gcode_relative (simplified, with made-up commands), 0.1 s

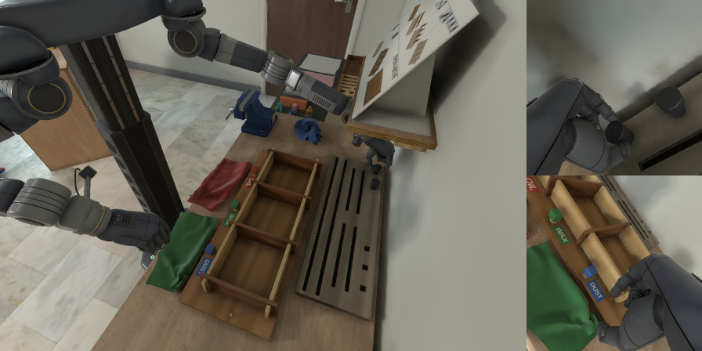R 393 -233 162, 4 4 -100, 67 74 5, 22, tips 15 21 124, 15 73 126, 6 43 74, -10 41 66, -22 39 59. L 703 470 50, 11 4 -99, -95 -30 -12, 13, tips 15 -27 124, 15 -67 125, 7 -44 67, -9 -40 59, -21 -40 54. Base. Camera 774 -312 720, -41 54 -74, 79 62 1

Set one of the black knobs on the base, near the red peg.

T1 G91 G1 X0.0 Y0.0 Z0.0 A0.0 B0.0 C0.0 S22.8
T2 G91 G1 X0.0 Y0.0 Z0.0 A0.0 B0.0 C0.0 S0.0
T2 M100 (middle) 0.0 0.0 -0.9
T2 M100 (ring) -0.9 -0.9 -0.7
T2 M100 (little) -0.3 -0.8 -1.1
